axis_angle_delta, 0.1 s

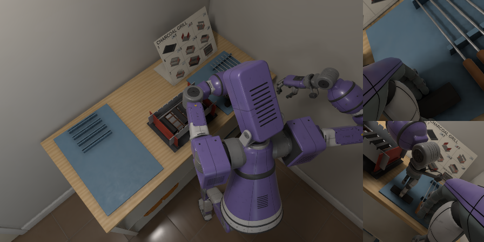R 321 -287 252, 0 0 -100, 82 57 0, 28, tips 15 25 124, 23 69 125, 6 68 125, -10 40 66. L 475 -117 40, -36 -22 -91, -77 -48 42, 42, tips 15 -19 124, 24 -75 125, 7 -75 125, -10 -40 66. Base. Camera -192 372 1222, 44 -12 -89, -24 -97 1

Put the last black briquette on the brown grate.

right gripper: 2.8; thumb: 0.0 0.0 0.0; index: 0.0 0.0 0.0; middle: 0.0 0.0 0.0; ring: 0.0 0.0 0.0
left position: 0.0 0.0 -0.6; rotation: -0.08 -0.98 -0.18 0.1; gripper: 4.1; thumb: 0.0 0.0 0.0; index: 0.0 0.0 0.0; middle: 0.0 0.0 0.0; ring: 0.0 0.0 0.0
base: 0.0 0.0 0.0
